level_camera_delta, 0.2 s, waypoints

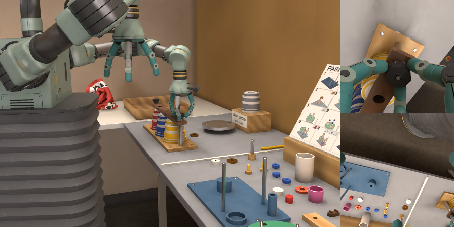R -114 103 1023, 0 100 0, -4 0 100, 142, tips 0 -82 147, 71 41 147, -71 41 147. L 37 323 1471, 0 100 0, -28 0 -96, 34, tips 0 25 147, 19 -12 145, -26 -9 146. Base. Camera 473, 0 21 98, 100 2 0

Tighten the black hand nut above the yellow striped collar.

R500500500500500500500i500500500 L500496501500500500512t500507499i507497500m497495500 B500500500
